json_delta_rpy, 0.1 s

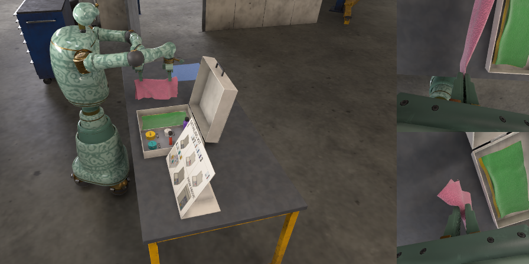R 565 -177 220, -1 0 -100, -18 -98 0, 11. L 378 -144 224, 0 0 -100, -17 -98 0, 2. Base. Camera 280 -1950 1160, 21 76 -61, 97 -26 1

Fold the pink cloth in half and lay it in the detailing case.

{"right": {"grip": 0.06}, "left": {"grip": 0.00}}
